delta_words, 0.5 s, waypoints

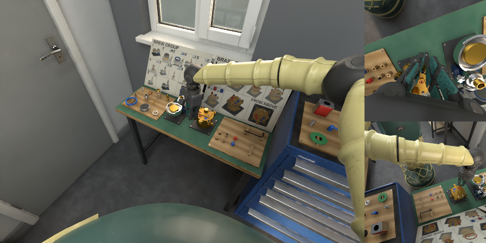R 49 631 620, 0 100 -1, -43 0 90, 15. Camera 1472, 0 74 67, 100 0 0

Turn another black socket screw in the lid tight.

R right 14 down 1 near 11 ccw 50 close 15
